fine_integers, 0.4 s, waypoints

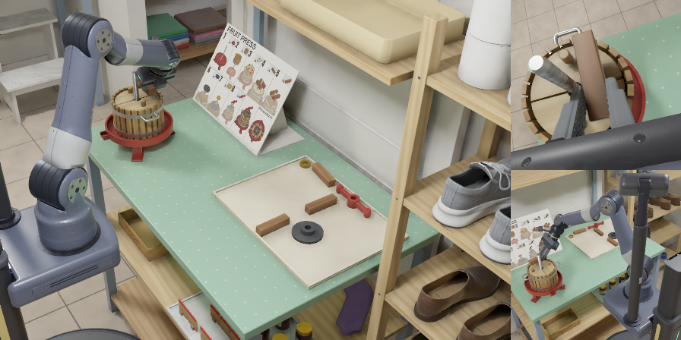R 484 341 1062, 4 65 -76, 100 -4 2, 24. Base. Camera -313 -1351 2093, 47 66 -59, 82 -57 2
48400,34144,106242,-18515,-17890,-7095,2398,0,0,0

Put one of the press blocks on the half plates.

48413,33922,106156,-18499,-17884,-7103,0,4,-10,-1
